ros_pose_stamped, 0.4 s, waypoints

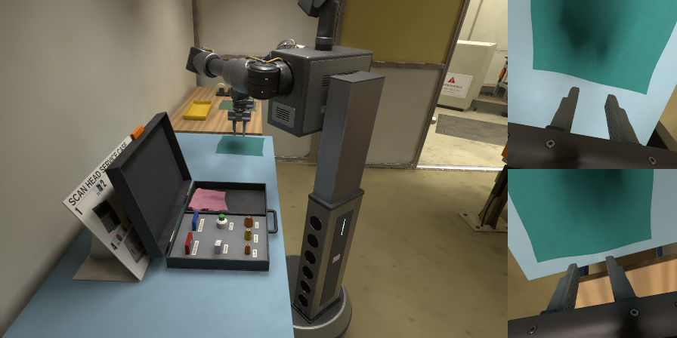R 630 -78 114, 0 1 -100, 66 75 1, 36. L 472 62 114, 0 0 -100, -66 -75 0, 36. Base. Camera -720 915 697, 69 -55 -47, -61 -79 3
right_pose: {position: {x: 0.6302, y: -0.0780, z: 0.1139}, orientation: {x: -0.355, y: -0.935, z: -0.003, w: 0.000}}
right_gripper: {position: 0.0363}
left_pose: {position: {x: 0.4719, y: 0.0621, z: 0.1142}, orientation: {x: -0.935, y: 0.354, z: 0.000, w: 0.000}}
left_gripper: {position: 0.0358}
base: {forward: 0.0000, left: 0.0000, turn_left: 0.000}

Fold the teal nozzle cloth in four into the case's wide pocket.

right_pose: {position: {x: 0.6304, y: -0.0783, z: 0.0144}, orientation: {x: -0.354, y: -0.935, z: 0.002, w: 0.000}}
left_pose: {position: {x: 0.4696, y: 0.0650, z: 0.0135}, orientation: {x: -0.934, y: 0.357, z: 0.000, w: 0.000}}
